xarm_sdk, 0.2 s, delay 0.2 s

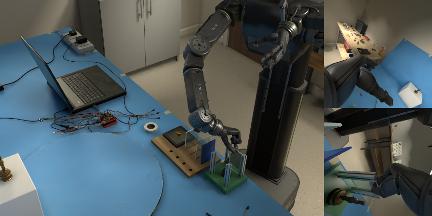R 488 103 130, 13 62 -77, -96 28 6, 0, tips 13 30 105, 14 43 105, 5 37 53, -9 36 47, -18 35 43. L 502 131 572, 71 -61 -36, -61 -78 12, 81, tips 13 10 103, 18 -89 104, 3 -89 105, -11 -90 102, -24 -88 86. Base. Camera 1505 604 1142, -61 -53 -59, -65 76 0
right.set_servo_cartesian([488.3, 103.3, 129.8, 175.2, 39.2, -109.0])
right.set_gripper_position(0)
right.move_thumb(12.7, 29.5, 104.7)
right.move_index(14.1, 43.1, 105.4)
right.move_middle(5.1, 37.5, 52.6)
right.move_ring(-8.8, 36.0, 46.9)
right.move_little(-18.4, 34.9, 42.6)
left.set_servo_cartesian([502.1, 130.9, 572.1, 161.8, -67.9, -21.2])
left.set_gripper_position(850)
left.move_thumb(12.6, 10.3, 103.3)
left.move_index(17.8, -89.0, 104.3)
left.move_middle(3.3, -89.5, 105.3)
left.move_ring(-10.6, -90.1, 102.1)
left.move_little(-23.6, -87.9, 85.7)
base.move(0.0, 0.0, 0.0)

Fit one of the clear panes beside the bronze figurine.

right.set_servo_cartesian([488.8, 103.2, 129.9, 175.3, 39.2, -109.0])
right.set_gripper_position(125)
right.move_thumb(12.6, 23.1, 104.6)
right.move_index(12.6, 55.3, 105.1)
right.move_middle(5.1, 37.5, 57.8)
right.move_ring(-8.8, 33.8, 52.1)
right.move_little(-18.5, 33.9, 45.7)
left.set_servo_cartesian([502.4, 130.8, 572.0, 161.9, -67.8, -21.3])
base.move(-0.2, -0.1, 0.0)
